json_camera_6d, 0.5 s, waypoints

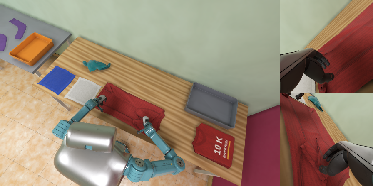R 41 268 1251, -7 43 90, -5 -90 42, 25, tips 15 27 124, 21 67 125, 4 67 125. L -337 88 1299, -7 42 90, -37 83 -42, 29, tips 15 -25 124, 21 -69 126, 4 -69 125. Base. Camera 1296, 8 -44 -90
{"right": {"position": [0.041, 0.268, 1.251], "rotation": [-0.997, 0.017, -0.080, -0.049, -0.904, 0.424], "gripper": 0.025, "thumb": [0.015, 0.027, 0.124], "index": [0.021, 0.067, 0.125], "middle": [0.004, 0.067, 0.125]}, "left": {"position": [-0.337, 0.088, 1.299], "rotation": [0.927, 0.364, -0.093, -0.369, 0.832, -0.415], "gripper": 0.029, "thumb": [0.015, -0.025, 0.124], "index": [0.021, -0.069, 0.126], "middle": [0.004, -0.069, 0.125]}, "base": [0.000, 0.000, 0.000]}

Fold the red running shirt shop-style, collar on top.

{"right": {"position": [0.075, 0.283, 1.247], "rotation": [-0.856, -0.490, 0.167, 0.516, -0.780, 0.355], "gripper": 0.027, "thumb": [0.015, 0.026, 0.124], "index": [0.021, 0.068, 0.125], "middle": [0.004, 0.068, 0.125]}, "left": {"position": [-0.332, 0.102, 1.309], "rotation": [0.920, 0.379, -0.102, -0.384, 0.813, -0.438], "gripper": 0.029, "thumb": [0.015, -0.024, 0.125], "index": [0.021, -0.069, 0.126], "middle": [0.004, -0.069, 0.125]}, "base": [0.000, 0.000, 0.000]}
